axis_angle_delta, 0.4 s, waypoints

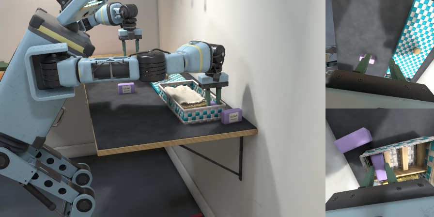R 674 -214 58, 0 0 -100, -100 -2 0, 30. L 435 335 181, -1 0 -100, 100 1 -1, 53. Base. Camera 134 -1670 590, 21 92 -33, 97 -23 -4

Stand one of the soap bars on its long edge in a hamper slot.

right position: 0.0 0.0 -0.5; rotation: -0.47 -0.81 0.36 0.1; gripper: 2.4
left position: 0.0 0.0 0.0
base: 0.0 0.0 0.0
